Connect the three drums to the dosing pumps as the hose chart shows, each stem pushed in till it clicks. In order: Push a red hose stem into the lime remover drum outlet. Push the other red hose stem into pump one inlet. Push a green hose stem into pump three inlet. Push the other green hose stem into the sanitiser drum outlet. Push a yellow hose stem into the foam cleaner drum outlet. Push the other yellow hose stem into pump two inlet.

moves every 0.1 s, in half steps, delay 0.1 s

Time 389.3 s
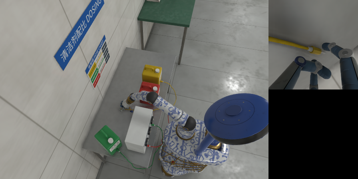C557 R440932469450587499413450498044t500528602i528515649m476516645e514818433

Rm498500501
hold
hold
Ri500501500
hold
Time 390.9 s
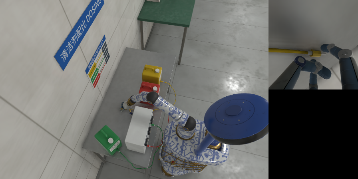C557 R441933466450586504414450507038t500528602i523513648m478513647e514816431

Ri488493499m512493499
Ri488493498m511494498
Ri488493496m512493497
Ri484491493m516492494
Ri484493493
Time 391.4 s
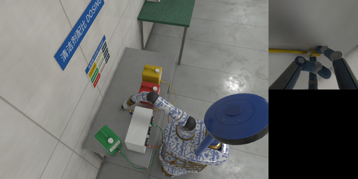C557 R441932466450586504414450507024t500528602i514507650m485507650e514816431

Rm516495493
hold
hold
R503490499499500497500e500494496
R503474499
R500454500499502497500
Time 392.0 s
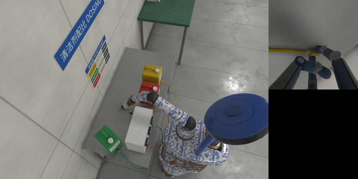C557 R441931466450587504414450507022t500528602i514504649m486504650e515815431

R502442501499502497500
R502426501499502497500
R505412503499502497500
R510398503
R512388504
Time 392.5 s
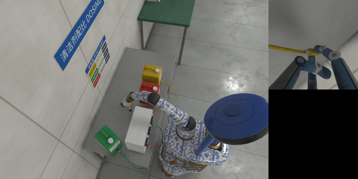C557 R442915467452588504413452508022t500528602i514503649m486503649e516805422

R516384504499496502500e542438474
R522382505499494506500
R529384506500494509500
R532384503500492509500
R536386500499490511500
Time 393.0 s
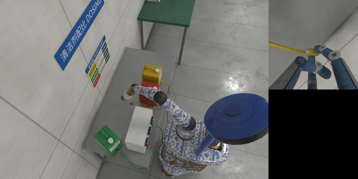C557 R447885468448585503415448506022t500528602i514503649m486503649e528789415

R540388500501490512500
R545388500501490512500
R547394497499490511500
R547406497499490511500
R542418497497490510500
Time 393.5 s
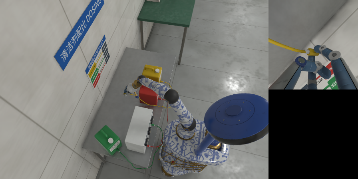C557 R458855467440580499420440499022t500528602i514503649m486503649e545776410

R536434496498492508500
R530444498499494506500
R524458497500494504500
R517470497
R509484500499498502500
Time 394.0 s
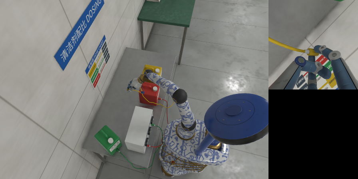C557 R467839466434575495425434494022t500528602i514503649m486503649e557771407

hold
hold
hold
hold
hold
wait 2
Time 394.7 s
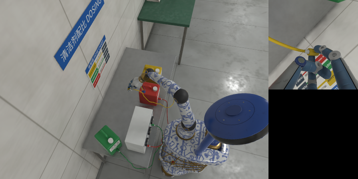C557 R468837466434575494426433494022t500528602i514503649m486503649e558770407

hold
B498500500
R500500500 B490502500
B477505500
B465508500
B454511500
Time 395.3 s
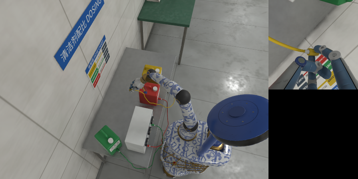C557 R473837463434575494425434494022t500528602i514503649m486503649e562770405

B447512500
B440514500
B437515500
B437515500
B442513500
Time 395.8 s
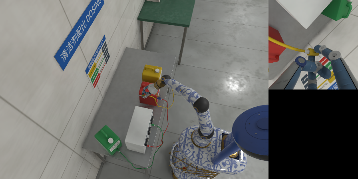C557 R500837448434575494426433494022t500528602i514503649m486503649e587770390

B448512499
B456510499
B466508500
B479505500
hold
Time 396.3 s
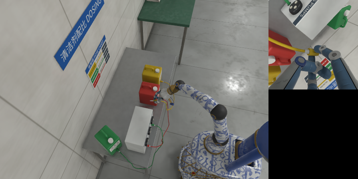C557 R521836436433574494426433494022t500528602i514503649m486503649e610770378

hold
hold
hold
hold
hold
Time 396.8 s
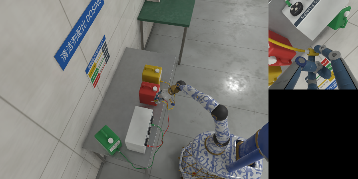C557 R522837436434575494426433494022t500528602i514503649m486503649e611770377

hold
hold
hold
hold
hold
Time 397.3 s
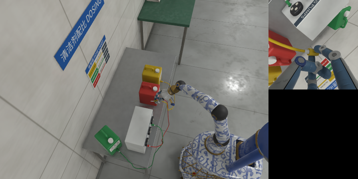C557 R522837436434575494426433494022t500528602i514503649m486503649e611770377

hold
hold
hold
hold
hold
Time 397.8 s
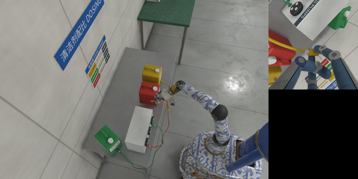C557 R522837436434575494426433494022t500528602i514503649m486503649e611770377

hold
hold
hold
hold
hold
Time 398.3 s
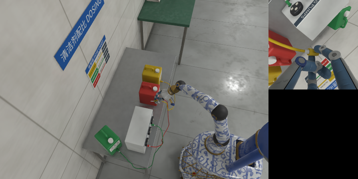C557 R522837436434575494426433494022t500528602i514503649m486503649e611770377

hold
hold
hold
hold
hold
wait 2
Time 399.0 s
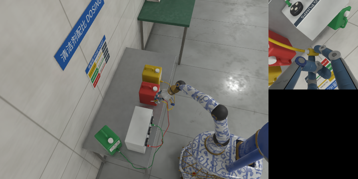C557 R522837436434575494426433494022t500528602i514503649m486503649e611770377

R500508491499498502500
R503518481500494504500
R504528471500492504500
R504534462499490506500
R504544453499488506500
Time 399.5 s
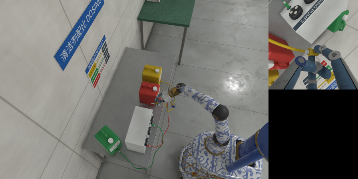C557 R522841432432573491428431491022t500528602i514503649m486503649e612770376

R506554445499490506500
R507564434499492506500
R508570428499494506500
R509576424
R509580421500500500500
